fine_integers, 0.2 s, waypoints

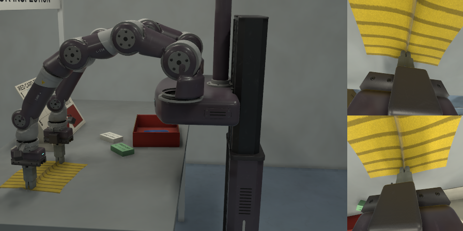R 523 -69 13, 0 0 -100, 100 -10 0, 2. L 545 152 13, 0 0 -100, -100 9 0, 2. Base. Camera 7 1346 580, 6 -96 -26, -100 -7 1
52327,-6855,1329,23287,21074,-40,215,54463,15205,1328,-21160,23183,-44,218,0,0,0

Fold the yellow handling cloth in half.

52314,-6877,1137,23297,21075,-63,360,54437,15229,1126,-21177,23204,-34,399,-3,1,0
